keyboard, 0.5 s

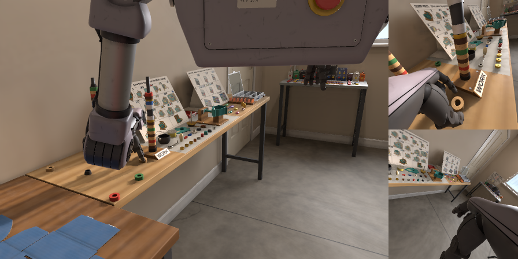R 409 140 934, 0 100 0, 0 0 100, 96, tips 15 -12 123, 26 105 124, 5 106 125, -16 106 122, -40 102 103. L -218 417 1001, 37 93 9, 34 -5 -94, 26, tips 15 -18 124, 23 -74 126, 5 -43 74, -11 -40 66, -27 -38 59. Base. Camera 445, -1 30 95, 100 2 0

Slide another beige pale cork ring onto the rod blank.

L> a1 f13 w1 x14 thumb 0 -4 -1 index -1 8 -2
